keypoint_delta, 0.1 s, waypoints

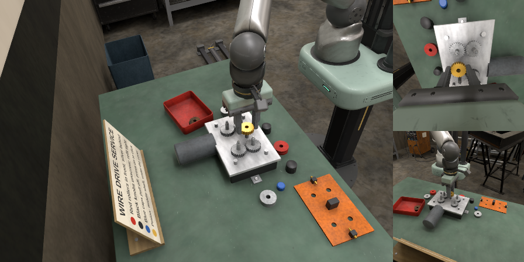R 68 556 545, 0 100 0, -95 0 -30, 36. Camera 648, -8 71 70, 99 12 0

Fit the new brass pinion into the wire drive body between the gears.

R501509500490500495508500502
